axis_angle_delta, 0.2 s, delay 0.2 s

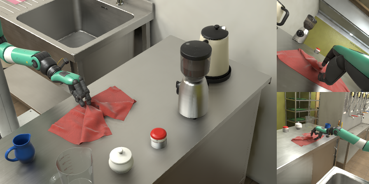R 617 36 937, 59 0 -81, 81 0 59, 18, tips 22 30 153, 23 84 155, 9 54 92. Camera 1729 -768 2027, -55 56 -61, 73 68 -4

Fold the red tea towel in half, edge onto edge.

position: 0.0 0.0 0.3; gripper: 2.0; thumb: 0.0 0.0 0.0; index: 0.0 0.1 0.0; middle: 0.0 0.1 0.1
